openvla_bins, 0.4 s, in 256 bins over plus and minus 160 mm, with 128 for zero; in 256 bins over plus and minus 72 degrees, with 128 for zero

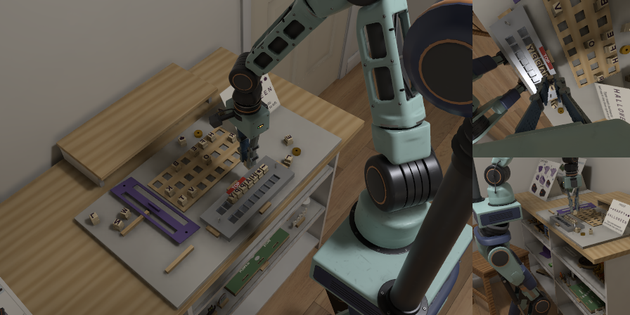R 30 0 1298, 2 66 76, -62 -59 53, 15. Base. Camera 1095, -2 -66 -76

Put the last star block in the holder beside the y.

93 175 91 128 118 116 15 128 128 128
